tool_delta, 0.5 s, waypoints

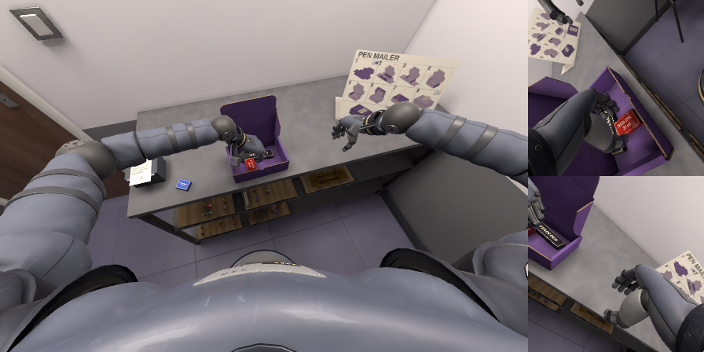R 274 487 418, 0 100 0, -31 0 95, 44, tips 15 17 124, 21 76 126, 4 77 126, -13 77 122, -27 79 110. L -53 587 407, -19 98 9, -95 -16 -27, 46, tips 15 -16 125, 21 -77 125, 4 -77 125, -12 -78 122, -27 -80 109. Base. Head -3 60. Camera 1460, 0 87 50, 100 0 0

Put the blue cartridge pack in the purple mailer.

R500500500t500500500i500500500m500500500r500499500l500500500 L525537441509503475499t500500500m500500500r500500500l500500500 B500500500 E500500
